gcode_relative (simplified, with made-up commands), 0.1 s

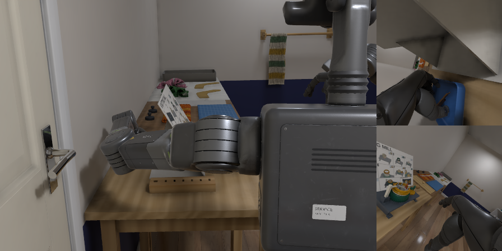R 571 -54 259, 29 21 -94, 87 36 35, 96, tips 15 -12 123, 24 106 124, 6 107 125, -10 40 66, -22 39 60. L 676 590 31, 32 37 -87, -88 46 -13, 33, tips 15 -14 125, 15 -79 126, 7 -44 74, -10 -40 66, -22 -39 60. Base. Camera -591 177 498, 95 16 -26, 16 -99 -2

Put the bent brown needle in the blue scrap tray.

T2 G91 G1 X0.1 Y0.4 Z10.9 A0.0 B0.0 C0.0 S32.9
